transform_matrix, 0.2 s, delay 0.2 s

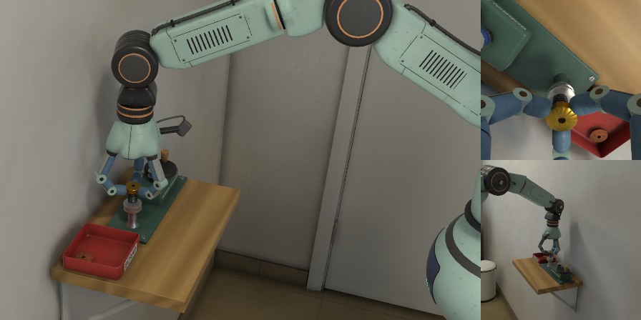R 588 217 75, 0 0 -100, -25 97 0, 22, tips 0 -18 131, 17 8 131, -16 10 131. Camera 141 1182 780, 22 -83 -51, -95 -31 9
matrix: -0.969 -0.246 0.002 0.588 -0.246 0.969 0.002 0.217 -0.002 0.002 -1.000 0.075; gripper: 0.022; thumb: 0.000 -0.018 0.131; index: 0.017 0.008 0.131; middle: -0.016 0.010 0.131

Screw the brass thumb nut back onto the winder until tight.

matrix: -0.812 0.584 -0.001 0.588 0.584 0.812 0.001 0.217 0.001 0.000 -1.000 0.076; gripper: 0.007; thumb: 0.000 -0.009 0.125; index: 0.000 0.002 0.120; middle: -0.003 0.001 0.121
